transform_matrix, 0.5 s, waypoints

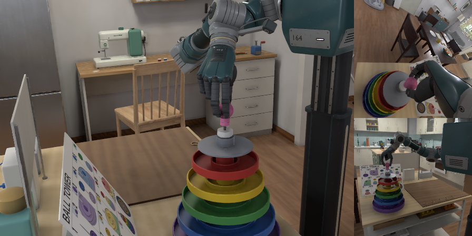R 565 82 347, -5 -1 -100, 88 47 -5, 29, tips 15 24 124, 24 68 125, 5 67 125, -10 43 56, -22 42 51. Base. Camera 1191 637 616, -62 -71 -33, -74 67 -5
matrix: -0.469 0.882 -0.049 0.565 0.883 0.469 -0.012 0.082 0.012 -0.049 -0.999 0.347; gripper: 0.029; thumb: 0.015 0.024 0.124; index: 0.024 0.068 0.125; middle: 0.005 0.067 0.125; ring: -0.010 0.043 0.056; little: -0.022 0.042 0.051
base: 0.000 0.000 0.000

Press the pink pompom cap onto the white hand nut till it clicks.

matrix: -0.469 0.882 -0.047 0.565 0.883 0.469 -0.009 0.082 0.014 -0.046 -0.999 0.337; gripper: 0.013; thumb: 0.018 0.060 0.110; index: 0.022 0.050 0.119; middle: 0.005 0.051 0.119; ring: -0.010 0.042 0.056
